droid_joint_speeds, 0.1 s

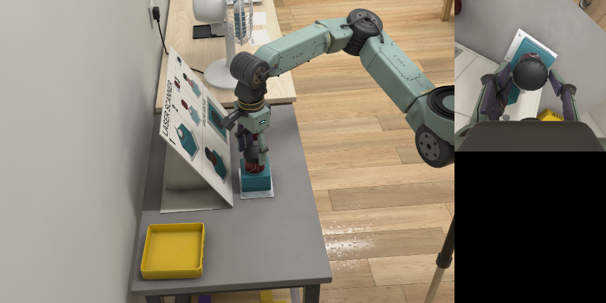R joints 53 110 -80 106 -68 94 7, 685 30 116, 0 0 -100, -75 66 0, 65. Torso joints 578. Base. Camera 438 976 954, 24 -72 -65, -96 -26 -7

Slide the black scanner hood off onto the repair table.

[-0.03, -0.10, 0.04, -0.01, -0.07, 0.08, 2.10, 0.46, 0.004, 0.000, 0.000, 0.00]
